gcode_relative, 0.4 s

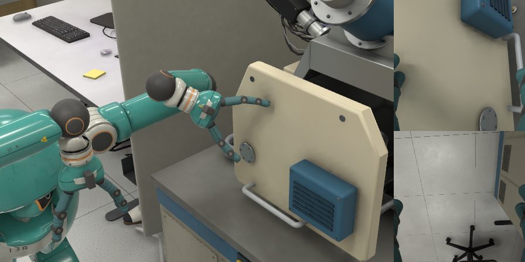R 437 39 265, 0 0 -100, 0 100 0, 126, tips 0 -75 146, 12 74 147, -12 74 147. L 428 477 293, 62 61 -49, -2 -61 -79, 126, tips 0 75 145, 12 -74 147, -12 -72 148. Camera 1324 -308 1000, -70 50 -51, 61 79 -6

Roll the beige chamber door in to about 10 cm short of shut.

T1 G91 G1 X0.0 Y0.1 Z0.0
T2 G91 G1 X-0.8 Y48.4 Z-0.2
T2 M100 (middle) 0.0 -2.3 -1.5
